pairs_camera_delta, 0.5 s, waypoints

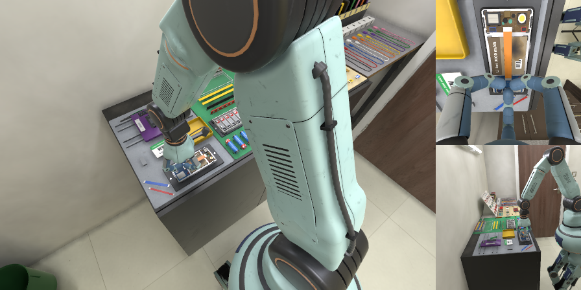R -110 67 687, 0 58 82, 7 81 -58, 8, tips 0 -14 131, 10 6 130, -10 6 130. Camera 643, 0 -57 -82

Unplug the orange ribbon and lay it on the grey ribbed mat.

position x=+1 y=+0 z=+0 rotation rx=-0.1 ry=+0.0 rz=-0.6 grip=+9 thumb thumb_x=+0 thumb_y=-2 thumb_z=+1 index index_x=+4 index_y=+2 index_z=+2 middle middle_x=-5 middle_y=+3 middle_z=+2
